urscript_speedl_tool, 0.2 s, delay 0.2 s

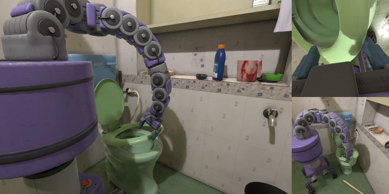R 5 414 758, -32 90 29, 73 43 -53, 94. Base. Camera 930, 0 26 97, 100 0 0

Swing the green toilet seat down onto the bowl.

speedl(in_tool([-0.015, 0.088, 0.148, 0.01, 0.04, 0.01]), a=5)
rq_move(1)
set_base([0.000, 0.000, 0.00])
